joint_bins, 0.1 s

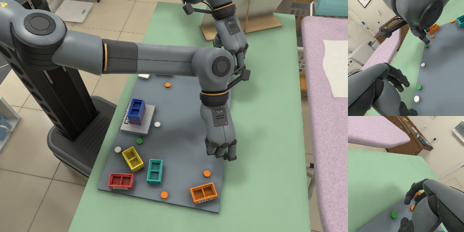R joints 70 11 -80 43 42 -80 99, 719 -82 50, -7 -7 -100, 70 -72 0, 15, tips 17 25 108, 26 68 109, 6 44 75, -13 40 66. L joints 32 45 -39 102 44 -61 18, 623 153 93, 0 0 -100, -87 49 0, 49, tips 17 -14 124, 27 -80 125, 6 -79 125, -13 -40 67. Torso joints 727. Base. Camera 800 -404 674, -30 46 -83, 86 52 -2

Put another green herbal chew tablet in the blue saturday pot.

128 127 128 127 128 128 128 39 128 128 128 128 128 128 128 128 128 128 128 128 128 128 128 127 129 128 127 130 128 128 128 128 128 128 128 128 128 128 128 128 128 128 128 128
